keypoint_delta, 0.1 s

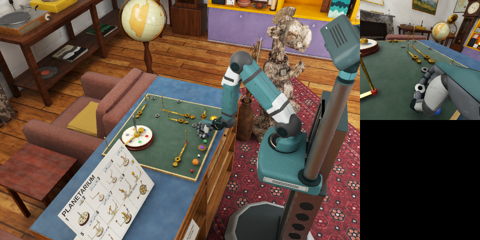R 56 1225 1265, -51 85 -14, -26 0 96, 10, tips 17 28 106, 18 64 108, 7 43 71. Base. Camera 1241, -3 66 75, 100 4 0

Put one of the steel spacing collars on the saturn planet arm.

R491484501497500509502500488t501504499i501495498m500500498 B500500500
